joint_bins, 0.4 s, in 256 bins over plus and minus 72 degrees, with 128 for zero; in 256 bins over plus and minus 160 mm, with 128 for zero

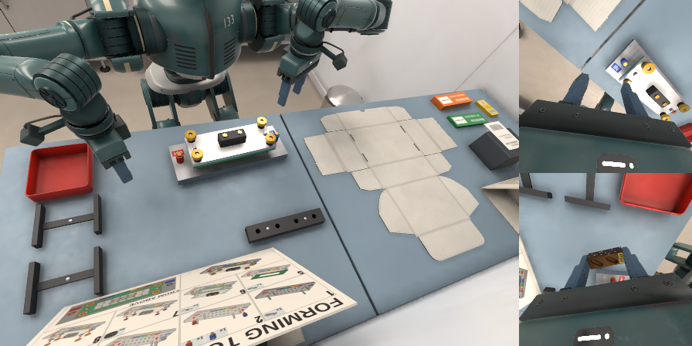R joints 114 66 -93 111 -73 102 -57, 398 -298 958, 1 3 -100, -97 -25 -2, 57. L joints 116 41 -84 114 -63 103 -79, 355 140 1004, 0 0 -100, 41 -91 0, 60. Torso joints 255. Base. Camera 769 -238 1440, -43 36 -83, 45 88 16

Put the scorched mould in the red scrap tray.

129 160 133 139 125 139 94 100 128 128 128 128 128 128 128 138 128 128 128 128
